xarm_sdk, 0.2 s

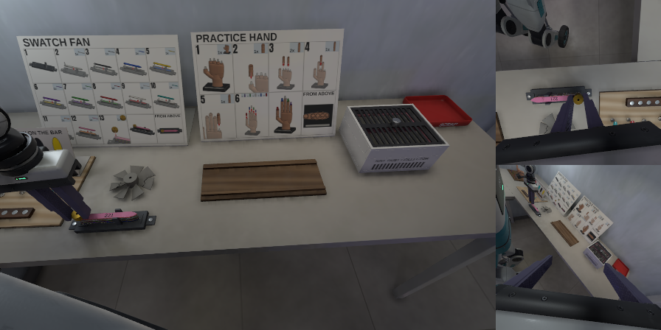R 300 -362 423, 54 56 -64, 83 -47 29, 128. L 291 458 54, 1 0 -100, -43 90 0, 24. Base. Head 17 49. Camera 145 23 516, 63 20 -75, 29 -96 0
right.set_servo_cartesian([299.8, -362.3, 422.5, 155.2, -45.6, 78.8])
right.set_gripper_position(850)
left.set_servo_cartesian([291.4, 458.1, 54.3, -179.7, 0.3, -154.4])
left.set_gripper_position(161)
base.move(0.0, 0.0, 0.0)
head.move(17.2, 48.6)

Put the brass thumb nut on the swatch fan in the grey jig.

right.set_servo_cartesian([299.9, -362.1, 422.5, 155.2, -45.6, 78.8])
left.set_servo_cartesian([291.2, 458.3, 53.4, -180.0, 0.3, -182.7])
left.set_gripper_position(122)
base.move(0.1, 0.0, 0.0)
